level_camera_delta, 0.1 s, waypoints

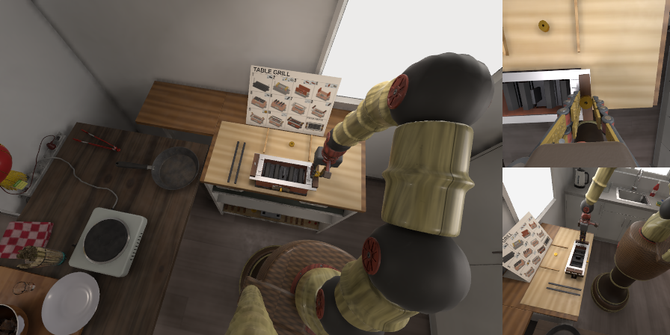R 284 903 378, 0 100 0, 98 0 -20, 25. Base. Camera 1045, 0 91 41, 100 0 0

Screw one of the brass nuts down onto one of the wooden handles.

R498502500499613500476 B500501500
